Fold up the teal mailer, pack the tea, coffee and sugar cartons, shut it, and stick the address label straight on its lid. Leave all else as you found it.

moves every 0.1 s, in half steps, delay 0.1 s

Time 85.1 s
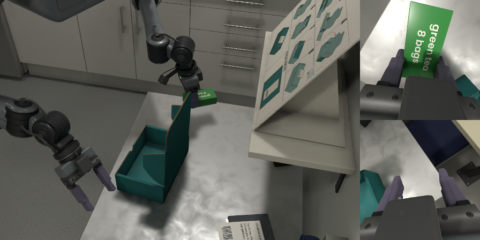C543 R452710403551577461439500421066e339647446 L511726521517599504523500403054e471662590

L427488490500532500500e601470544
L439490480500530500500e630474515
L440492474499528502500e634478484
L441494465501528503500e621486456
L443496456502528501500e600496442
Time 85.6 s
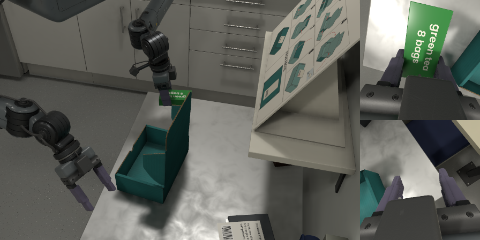C543 R452710403551577461439500421066e339647446 L491723518517598498492499400054e498653599

L442496446500530500500e569506431
L436494428499530502500
L433496406499526502500
L443498391500516500500
L456498386
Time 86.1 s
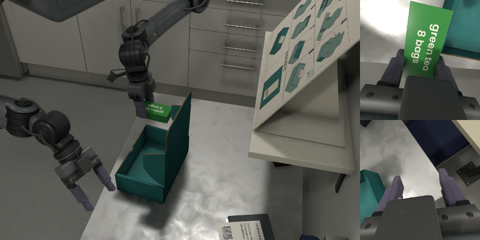C543 R452710403551577460439500421066e339647446 L474723499516598494466500406054e514657577

L462498385
L469498385
L486500385
L506502384
L525504384
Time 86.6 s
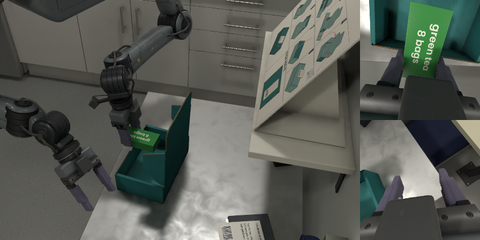C543 R452710403551577460439500421066e339647446 L466723467516599494465500406054e499668550

L532504403
L521502447
hold
hold
hold
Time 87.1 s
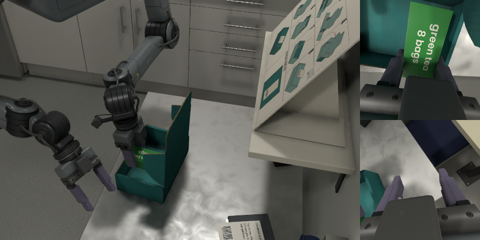C543 R453710403551577461439500421066e339647446 L471724451516599494465500406054e488669537

L507530497498500499500
L511560495
L509568494
L508562491
L507552490
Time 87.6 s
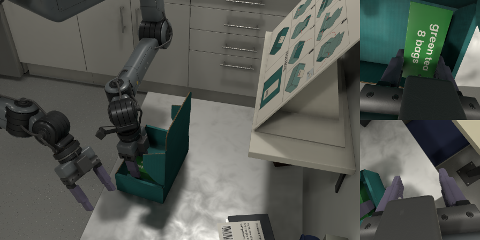C543 R452710403551577461439500421066e339647446 L473736449516598494465500406054e483670538

L501542491
L499526494
L498514499498500499507
L500506500
L500502500
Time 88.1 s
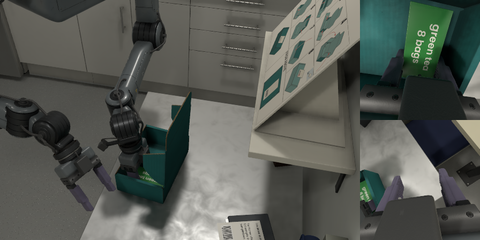C543 R453710403551577461439500421066e339647446 L473744448517598493465500406054e477670537

hold
hold
hold
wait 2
L498468503
L495434504
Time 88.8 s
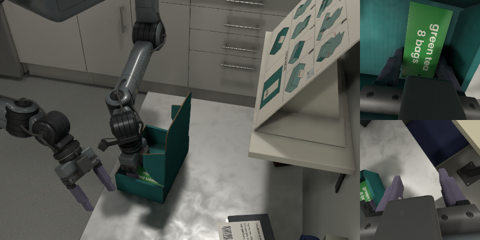C543 R452710403551577461439500421066e339647446 L473744448517598493465499406061e477670537

L492412509
L484404520502500501505
L483430561
L488462603
L511486626
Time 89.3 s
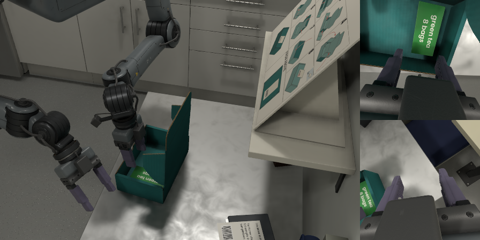C543 R452710402551576460439500421066e339647446 L470723454516598493465499406061e491669541

L532498628
L541502624
L543504626500498500500
L547504623500494500500
L550504616502488501500
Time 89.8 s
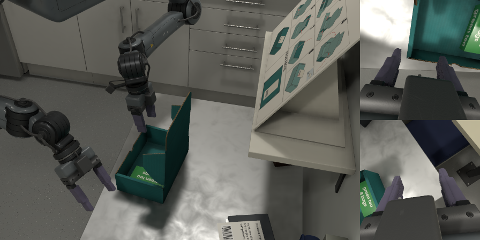C543 R452710403551577461439500421066e339647446 L478721489516598493465499406066e508662570

L550506594500482500500
L546506572501480498500
L546506560501480498500
L551508546500480500500
L550512536500482500500
